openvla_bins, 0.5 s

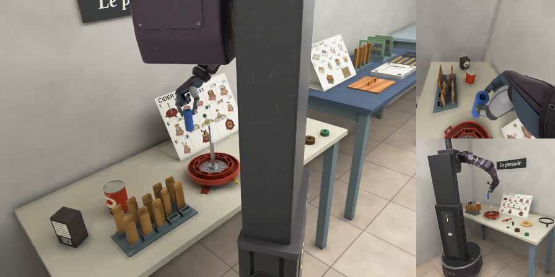R -66 -85 1042, 8 100 5, -100 8 1, 12, tips 13 22 104, 13 56 105, 5 38 53, -9 35 47, -18 35 43. Base. Camera 670, -8 -88 -47

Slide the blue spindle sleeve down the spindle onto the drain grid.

172 110 139 128 128 128 0 128 128 128 128 128 128 128 128 128 128 128 128 128 128 128 128 128 128
